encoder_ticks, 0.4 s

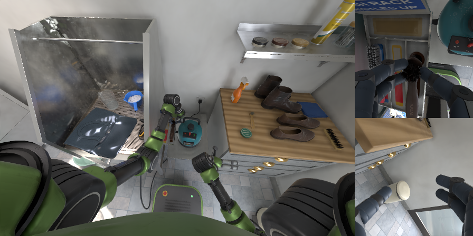R joints -35 -25 129 -37 -103 126, 303 -282 954, 8 -94 -33, -38 -34 86, 66, tips 0 -42 145, 12 41 146, -12 40 146. L joints -16 23 87 24 -103 108, 579 71 919, 3 27 -96, -7 -96 -27, 15, tips 0 15 145, 12 -17 146, -12 -16 146. Torso joints 660. Base. Head 5 55. Camera 105 6 1655, 57 5 -82, 9 -100 0
1647,1762,3511,1628,874,3480,66,0,-42,145,12,41,146,-12,40,146,1867,2307,3042,2325,877,3281,15,0,15,145,12,-17,146,-12,-16,146,660,0,0,2048,2104,2673

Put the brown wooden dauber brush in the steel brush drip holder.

1647,1762,3511,1628,874,3480,66,0,-42,145,12,41,146,-12,41,146,1867,2303,3028,2324,894,3272,1,0,2,140,12,-6,142,-12,-2,141,660,0,0,2048,2103,2674
